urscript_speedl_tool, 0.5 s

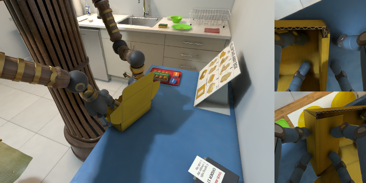R -151 557 527, 28 92 29, 96 -29 -3, 64, tips 0 -42 178, 43 0 179, 1 42 179, -42 0 179. L -4 605 674, 4 100 3, -2 -3 100, 72, tips 0 45 179, 48 -1 179, 0 -46 179, -46 0 179. Base. Camera 1408, -2 62 78, 100 3 0

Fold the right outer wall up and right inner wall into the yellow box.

speedl(in_tool([-0.005, -0.005, 0.045, 0.48, -0.47, 0.01]), a=5) # right
rq_move(172) # right
set_thumb([0.000, 0.000, 0.000]) # right
set_index([-0.002, -0.002, 0.000]) # right
set_middle([0.000, -0.001, -0.002]) # right
set_ring([0.000, 0.000, 0.000]) # right
speedl(in_tool([-0.002, 0.000, 0.000, 0.00, 0.00, -0.01]), a=5) # left
rq_move(158) # left
set_thumb([0.000, 0.000, 0.000]) # left
set_index([-0.005, 0.002, 0.001]) # left
set_middle([0.000, 0.000, 0.000]) # left
set_ring([0.000, 0.000, 0.000]) # left
set_base([0.000, 0.000, 0.000])
